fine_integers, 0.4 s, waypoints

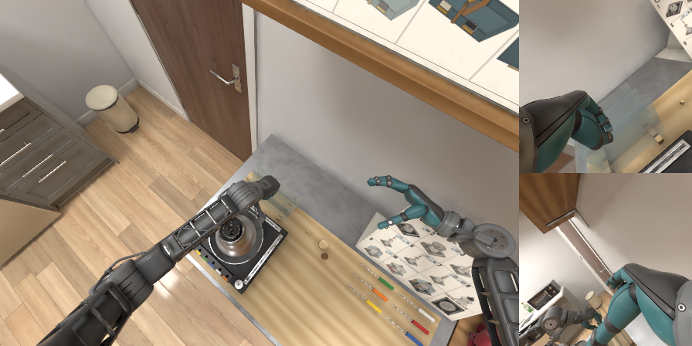R 357 -309 424, -1 94 -34, 100 1 1, 96, tips 15 -12 123, 21 106 124, 4 106 125, -13 107 122. L 450 -38 175, 0 0 -100, -69 73 0, 0, tips 16 -39 124, 21 -53 125, 5 -52 125, -12 -50 122. Base. Head 0 68. Camera 217 0 984, 37 0 -93, 0 -100 0
35718,-30872,42441,-14454,-14782,-10264,9600,1497,-1205,12306,2110,10564,12424,396,10632,12532,-1253,10668,12163,45049,-3769,17530,-11600,29186,-67,0,1551,-3872,12416,2112,-5345,12524,462,-5189,12546,-1216,-4987,12180,0,0,0,-19,11901

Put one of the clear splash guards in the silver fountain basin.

35727,-30900,42454,-14455,-14782,-10264,9600,1492,-1200,12307,2112,10562,12425,393,10631,12533,-1256,10666,12164,45548,-3467,20353,-11226,29341,-79,0,1682,-5541,11798,2038,-4479,12191,478,-4730,12333,-1157,-4636,12012,-6,-8,0,-47,11903
